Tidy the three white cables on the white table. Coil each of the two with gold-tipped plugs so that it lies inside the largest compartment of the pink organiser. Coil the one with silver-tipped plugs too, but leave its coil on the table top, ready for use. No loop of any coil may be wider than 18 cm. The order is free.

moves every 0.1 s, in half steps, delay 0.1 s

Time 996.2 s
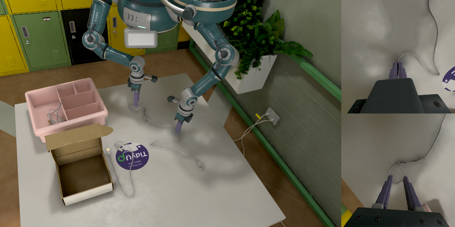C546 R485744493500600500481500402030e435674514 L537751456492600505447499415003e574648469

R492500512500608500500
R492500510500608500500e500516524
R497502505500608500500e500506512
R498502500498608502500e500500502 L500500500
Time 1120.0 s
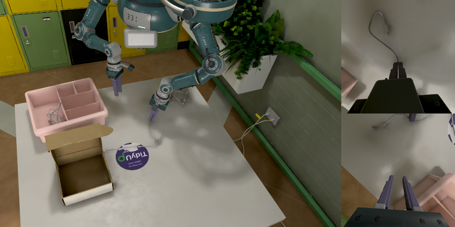C546 R461735498508599490455494411025e418680542 L504752472477597501595523480002e564661470

R484498515512610486500e506506533 L488500521515448493500
R493500505512610490500e505504515 L488500523513448492500
R498500500512610490500e503502504 L488502523511446492500
R500500500512610490500e502500500 L490502524511446492500
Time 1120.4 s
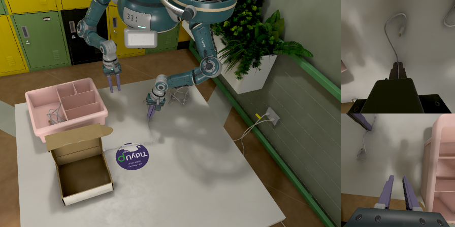C546 R458734500510599491404507471025e418682550 L502751476481598503596518520002e562665472

R500500502512610490500e500500500 L490502524513446492500
R502500500510610490500e500500498 L490502524513446492500
R500500500510610490500e498500498 L488502525512446490500
R500500500510610490500e500500498 L489502527512446490500
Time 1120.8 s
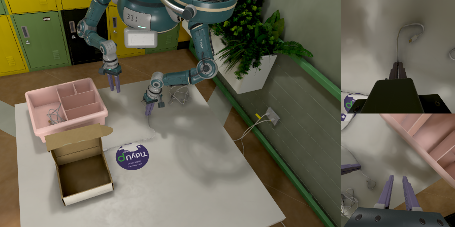C546 R458734500510599491415514550025e418682550 L500752482486599505581509558002e559669475

R500500500512612490500e500500498 L489502527511446492500
R502500500512610490500e500500498 L490502524511448492500
R500500500512610490500e500500500 L490500522511452492500
R500500500510610490500e512506508 L493500516507466495500
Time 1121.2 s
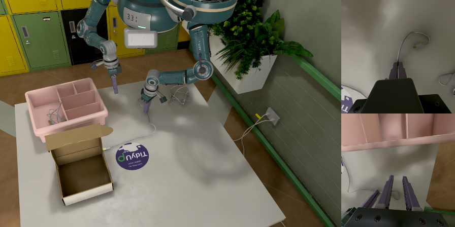C546 R458734500510599491470512595025e418682549 L497752486489599508557500582002e556674478

R500500500508596490500 L496500511504480497500
R502500500505556495500
R500500500 L498500500502498500500
R498500500500502500500
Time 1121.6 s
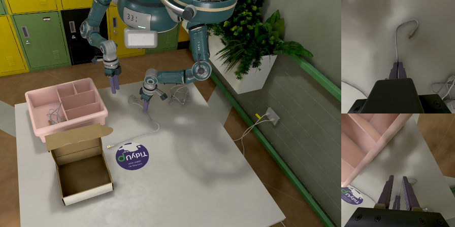C546 R458734500510599490534506594025e421683552 L496752489491599510541495591002e555676480

hold
hold
hold
hold
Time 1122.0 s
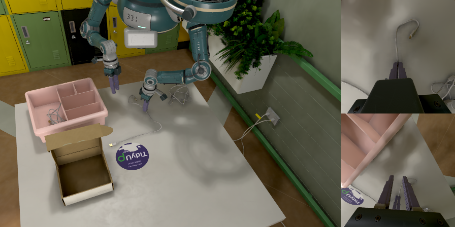C546 R458734500510599490535506594025e421683552 L496752489491599511541494591002e554675480

hold
hold
hold
hold
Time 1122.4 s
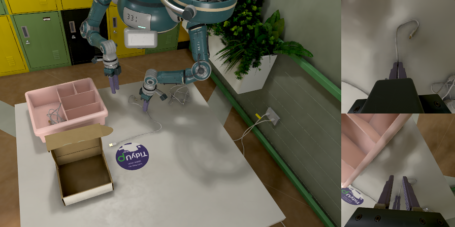C546 R458734500510599490534506594025e421683552 L496752489491599510541494591002e554675480

hold
hold
hold
L504492499500502502500
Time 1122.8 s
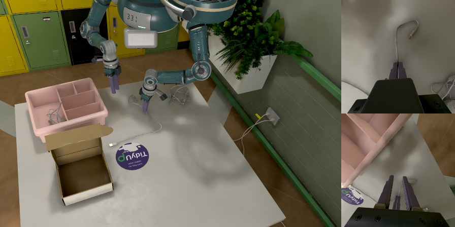C546 R458734500510599490534506594025e421683552 L496752489491599510541494591002e554675480

L506482497499506504500
L507470495499512506500
L509464492501514508500
L511462492501514508500
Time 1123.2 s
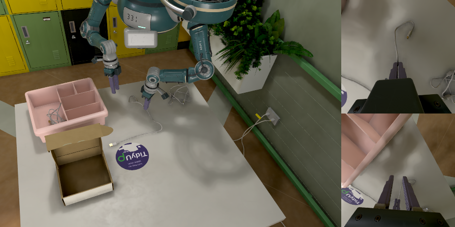C546 R458734500510599490534506594025e421683552 L497748488488599511547496588002e557674479

L510462490499514506500
L509468492499512506500
L505476495501510504500
L504488497
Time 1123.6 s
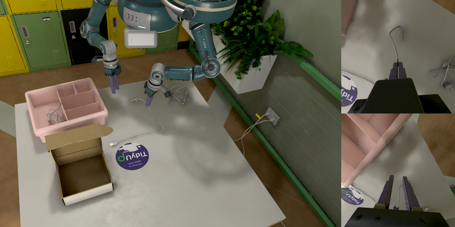C546 R458734500510599490534506594025e421683552 L499740486484598512555499584002e563669476

hold
L500500502
hold
hold
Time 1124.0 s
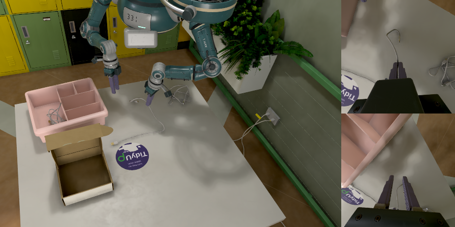C546 R458734500510599490534506594025e421683552 L500739486484598512556499583002e563668476

hold
hold
hold
hold
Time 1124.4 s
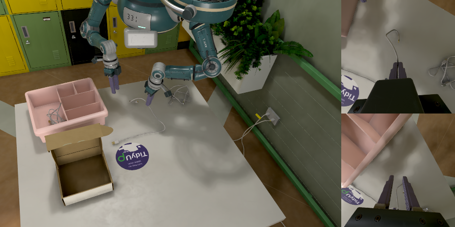C546 R458734500510599490534506594025e421683552 L500739486484598512556499583002e563668476

hold
hold
L497504484500496500500
L493508471502492498500
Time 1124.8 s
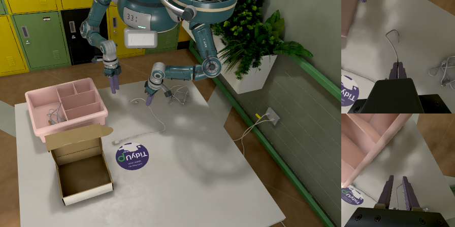C546 R458734500510599490534506594025e421683552 L500739486484598512556499583002e563668476

L490510457501488494500
L490510455499488494500e475498484
L492518469499492494500
L494524487497498496500
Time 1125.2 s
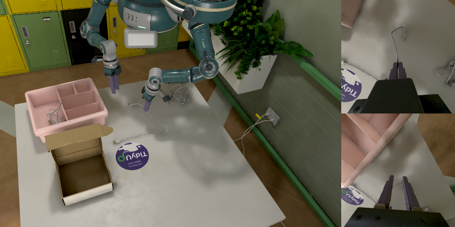C546 R458734500510599490534506594025e421683552 L498742477486598512549497587002e560668474

L495528505498504498500
L499528518496508499500
L501526526496510499500
L502522530498512498500
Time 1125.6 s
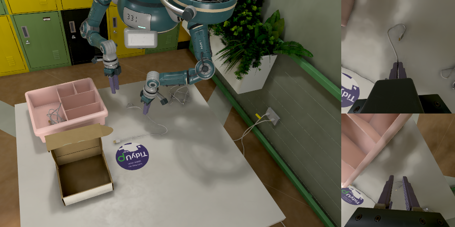C546 R458734500510599490534506594025e421683552 L497748479489599510552497585002e557670474

L502522530498512498500
L502520530498512498500
L501518526498510498500
L502516522500508498500
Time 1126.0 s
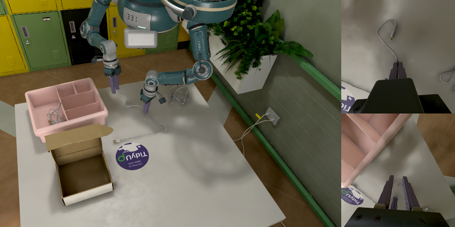C546 R458734500510599490534506594025e421683552 L497752486491599509559498580002e555673477

L500508512
L501502506500502500500
hold
hold
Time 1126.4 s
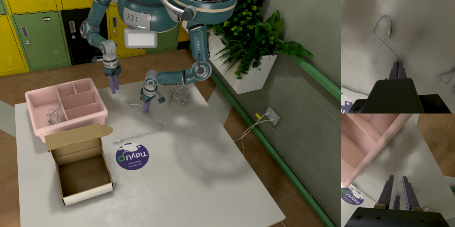C546 R458734500510599490534506594025e421683552 L497753488491599509562498579002e554674478

hold
hold
hold
hold
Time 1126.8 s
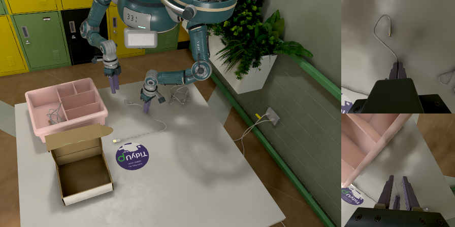C546 R458734500510599490534506594025e421683552 L497753488491599509562498579002e554674478

hold
hold
hold
hold
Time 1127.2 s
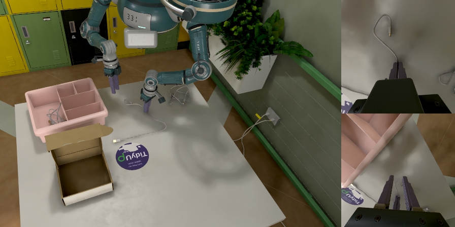C546 R458734500510599490534506594025e421683552 L497753488491599509562498579002e554674478

hold
hold
L500502500500500500516
hold
